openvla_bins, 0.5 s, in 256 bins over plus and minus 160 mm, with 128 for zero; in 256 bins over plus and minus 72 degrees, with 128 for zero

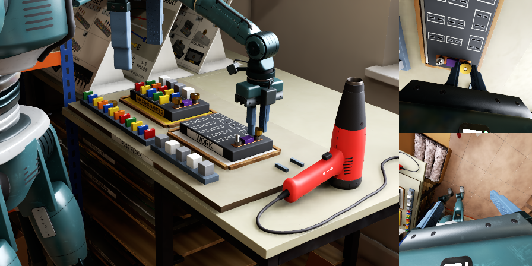R -78 -113 871, -1 92 40, -26 38 -89, 110. L 140 -11 1622, -2 91 40, 83 -21 51, 25. Base. Camera 1491, 1 -92 -40

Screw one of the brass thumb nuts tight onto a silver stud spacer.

128 128 128 128 128 128 255 128 128 128 127 165 144 1 128 128 128
